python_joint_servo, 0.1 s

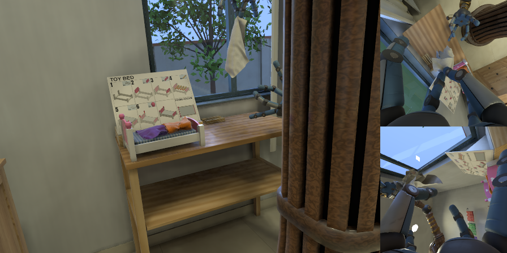R joints 86 65 -146 111 -132 -60 63, 524 -200 969, 64 64 43, -58 77 -27, 50, tips 0 -35 179, 146 0 157, 0 35 179, -146 0 157. L joints -2 115 -89 67 113 -100 85, 653 -188 1316, 0 0 -100, -97 -23 0, 0, tips 0 12 182, 115 0 177, -1 -7 182, -115 0 177. Torso joints 344. Base. Camera -446 514 1144, 90 -34 -26, -37 -92 -8
right.servo_j([1.495, 1.143, -2.541, 1.939, -2.296, -1.045, 1.094])
right.gripper.move(0.050)
right.move_thumb(0.000, -0.035, 0.179)
right.move_index(0.146, 0.000, 0.157)
right.move_middle(0.000, 0.035, 0.179)
right.move_ring(-0.146, 0.000, 0.157)
left.servo_j([-0.033, 2.004, -1.546, 1.173, 1.966, -1.752, 1.477])
left.gripper.move(0.000)
left.move_thumb(0.000, 0.012, 0.182)
left.move_index(0.115, 0.000, 0.177)
left.move_middle(-0.001, -0.007, 0.182)
left.move_ring(-0.115, 0.000, 0.177)
torso.move(0.344)
base.move(0.000, 0.000, 0.000)

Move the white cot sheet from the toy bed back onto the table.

right.servo_j([1.481, 1.131, -2.533, 1.926, -2.294, -1.065, 1.116])
right.move_ring(-0.147, 0.000, 0.157)
left.move_thumb(0.000, -0.006, 0.172)
left.move_middle(0.000, 0.015, 0.171)
left.move_ring(-0.116, 0.000, 0.177)
